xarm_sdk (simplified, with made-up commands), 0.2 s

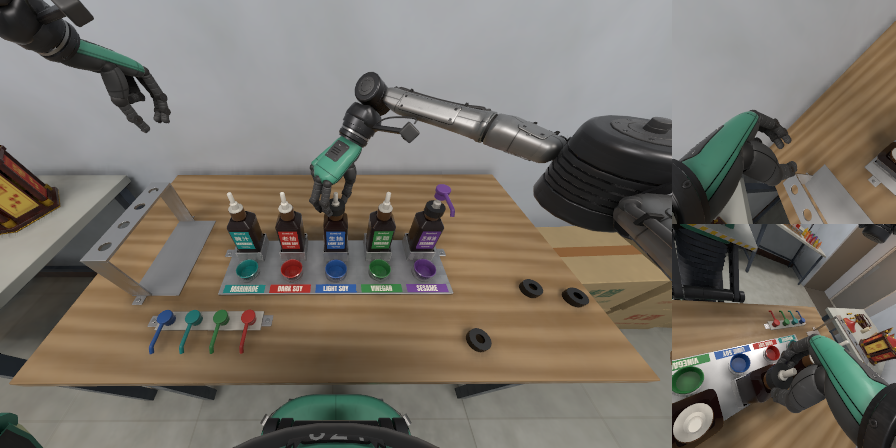R 496 1 184, 0 0 -100, -64 77 0, 33, tips 14 23 124, 23 71 125, 6 70 125, -10 43 56, -22 42 51. L 582 367 332, 0 0 -100, -98 21 0, 28, tips 15 -25 125, 23 -69 126, 6 -68 125, -10 -40 66, -22 -39 60. Base. Head 0 41. Camera 127 1 519, 68 0 -73, 0 -100 0
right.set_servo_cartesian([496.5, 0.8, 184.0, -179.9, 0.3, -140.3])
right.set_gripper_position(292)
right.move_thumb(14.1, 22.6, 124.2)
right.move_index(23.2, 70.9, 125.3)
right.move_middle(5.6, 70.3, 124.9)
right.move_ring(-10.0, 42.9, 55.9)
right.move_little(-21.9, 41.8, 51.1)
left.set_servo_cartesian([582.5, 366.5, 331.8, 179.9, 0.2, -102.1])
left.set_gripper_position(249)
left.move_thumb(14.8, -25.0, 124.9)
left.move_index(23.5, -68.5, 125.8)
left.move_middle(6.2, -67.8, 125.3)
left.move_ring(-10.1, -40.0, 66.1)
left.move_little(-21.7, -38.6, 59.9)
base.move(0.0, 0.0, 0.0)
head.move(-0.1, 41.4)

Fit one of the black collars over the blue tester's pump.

right.set_servo_cartesian([496.4, 0.4, 180.6, -180.0, 0.3, -161.3])
right.set_gripper_position(164)
right.move_thumb(18.9, 60.5, 109.1)
right.move_index(20.9, 49.2, 118.5)
right.move_middle(5.4, 51.5, 117.7)
right.move_ring(-10.1, 43.1, 55.7)
right.move_little(-21.5, 41.8, 51.2)
left.set_servo_cartesian([582.9, 366.0, 331.8, 179.9, 0.2, -102.1])
left.set_gripper_position(248)
left.move_thumb(14.8, -25.1, 124.9)
left.move_index(23.4, -68.4, 125.7)
left.move_middle(6.2, -67.9, 125.3)
left.move_ring(-10.2, -40.5, 65.6)
left.move_little(-21.5, -38.7, 60.0)
base.move(0.0, 0.1, 0.0)
